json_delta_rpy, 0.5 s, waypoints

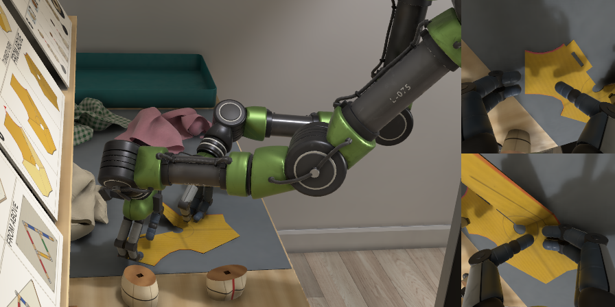R 512 -108 8, 23 24 -94, -36 -88 -31, 11, tips 0 -15 130, 12 14 130, -12 14 131. L 600 29 19, -3 -7 -100, -39 -92 7, 48, tips 0 33 129, 12 -32 131, -12 -32 131. Base. Camera 507 1333 828, -5 -91 -41, -100 2 6

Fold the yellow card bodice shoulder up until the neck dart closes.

{"right": {"position": {"x": -0.9, "y": -1.3, "z": -5.6}, "rotation": {"roll": 0.3, "pitch": -0.4, "yaw": 0.2}, "grip": 0.13, "thumb": {"thumb_x": 0.0, "thumb_y": -0.2, "thumb_z": 0.1}, "index": {"index_x": 0.0, "index_y": 0.3, "index_z": 0.2}, "middle": {"middle_x": 0.0, "middle_y": 10.4, "middle_z": 4.2}}, "left": {"position": {"x": -2.1, "y": 7.2, "z": -14.9}, "rotation": {"roll": 0.0, "pitch": 0.0, "yaw": 0.5}, "thumb": {"thumb_x": 0.0, "thumb_y": 0.2, "thumb_z": -0.2}, "index": {"index_x": 0.0, "index_y": 0.4, "index_z": -0.1}, "middle": {"middle_x": 0.0, "middle_y": 0.4, "middle_z": -0.1}}, "base": {"forward": 0.1, "left": -0.1, "turn_left": 0.0}}
